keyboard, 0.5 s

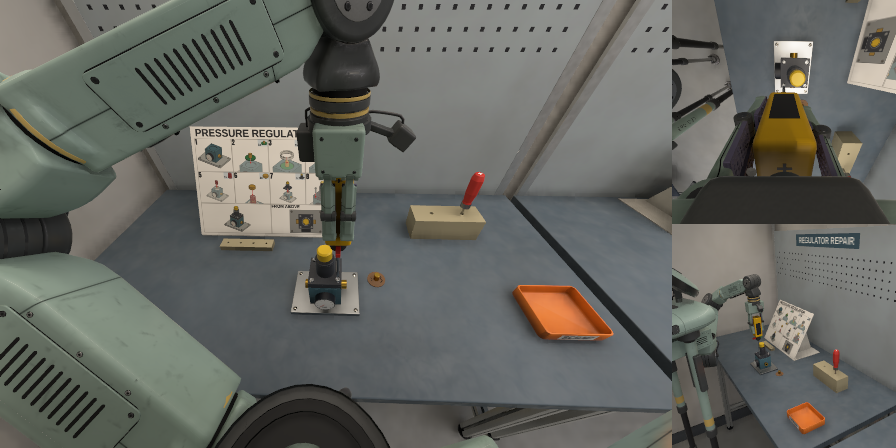R 4 227 265, 0 100 1, 2 -1 100, 41. Base. Camera 484, 0 67 74, 100 0 0

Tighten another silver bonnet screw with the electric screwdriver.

> f12 x9
